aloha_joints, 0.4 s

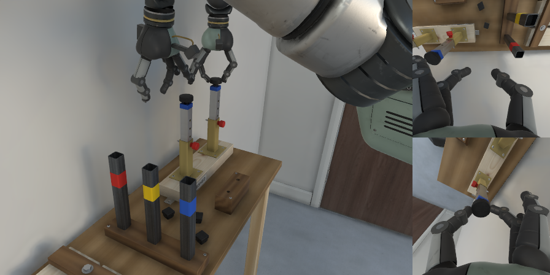R joints 113 -3 -122 60 -73 36 94, 634 -14 294, 0 0 -100, 54 84 0, 30, tips 0 -26 145, 23 78 145, 0 23 146, -23 79 145. L joints 134 48 -124 117 -74 16 82, 511 266 343, 17 0 -99, -28 96 -4, 38, tips 0 28 145, 23 -99 132, 0 -27 146, -23 -100 131. Torso joints 786. Base. Camera -89 600 587, 69 -56 -47, -62 -79 3
[2.344, 0.834, -2.160, 2.051, -1.285, 0.284, 1.426, 0.30, 0.000, 0.028, 0.145, 0.023, -0.099, 0.132, 0.000, -0.027, 0.146, -0.023, -0.100, 0.131, 1.971, -0.047, -2.123, 1.040, -1.277, 0.622, 1.640, 0.24, 0.000, -0.026, 0.145, 0.023, 0.078, 0.145, 0.000, 0.023, 0.146, -0.023, 0.079, 0.145, 0.786, 0.000, 0.000, 0.000]

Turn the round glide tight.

[2.345, 0.835, -2.160, 2.052, -1.286, 0.285, 1.427, 0.30, 0.000, 0.029, 0.145, 0.023, -0.103, 0.128, 0.000, -0.027, 0.146, -0.023, -0.103, 0.129, 1.963, -0.046, -2.102, 1.027, -1.306, 0.612, 2.528, 0.13, 0.000, -0.009, 0.139, 0.023, 0.078, 0.145, 0.000, -0.003, 0.136, -0.023, 0.078, 0.145, 0.785, 0.000, 0.000, 0.000]
